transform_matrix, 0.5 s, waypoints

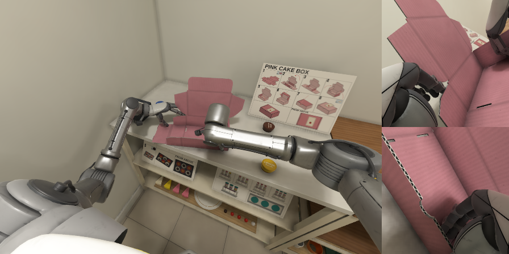R 602 103 887, -7 -39 -92, 85 46 -26, 41, tips 14 21 134, 24 76 135, 7 80 135, -10 82 131. L 652 377 905, 35 -40 -85, -62 58 -53, 94, tips 10 -1 135, 24 -110 136, 7 -113 135, -12 -113 131. Base. Head 25 43. Camera 127 36 1435, 66 30 -69, 42 -91 0
right matrix: -0.522 0.851 -0.067 0.602 0.799 0.460 -0.387 0.103 -0.299 -0.255 -0.920 0.887; gripper: 0.041; thumb: 0.014 0.021 0.134; index: 0.024 0.076 0.135; middle: 0.007 0.080 0.135; ring: -0.010 0.082 0.131
left matrix: -0.704 -0.617 0.352 0.652 -0.709 0.582 -0.398 0.377 0.041 -0.530 -0.847 0.905; gripper: 0.094; thumb: 0.010 -0.001 0.135; index: 0.024 -0.110 0.136; middle: 0.007 -0.113 0.135; ring: -0.012 -0.113 0.131
base: 0.000 0.000 0.000
head: 0.428 0.754

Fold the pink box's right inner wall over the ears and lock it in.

right matrix: -0.510 0.851 -0.126 0.605 0.835 0.454 -0.311 0.101 -0.207 -0.264 -0.942 0.884; gripper: 0.046; thumb: 0.013 0.021 0.134; index: 0.025 0.084 0.136; middle: 0.007 0.081 0.136; ring: -0.012 0.080 0.131
left matrix: -0.710 -0.606 0.358 0.653 -0.703 0.579 -0.414 0.376 0.043 -0.545 -0.837 0.897; gripper: 0.098; thumb: 0.010 0.005 0.134; index: 0.025 -0.104 0.137; ring: -0.011 -0.113 0.131
head: 0.426 0.755
